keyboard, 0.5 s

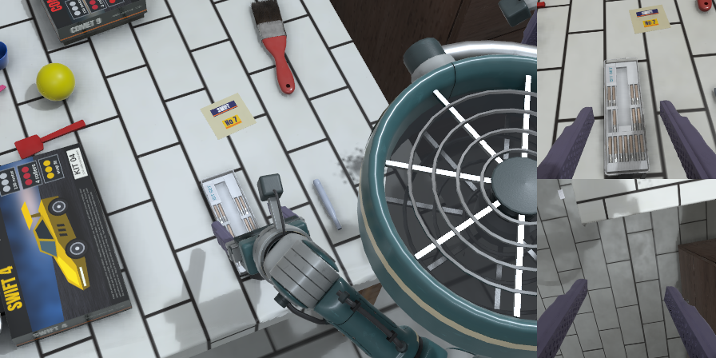R 360 833 588, -2 100 0, -13 0 99, 80. L 13 999 473, -26 74 62, 92 0 39, 68. Camera 1058, 4 88 47, 100 -4 0

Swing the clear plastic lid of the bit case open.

L> a3 f27 s2 x8
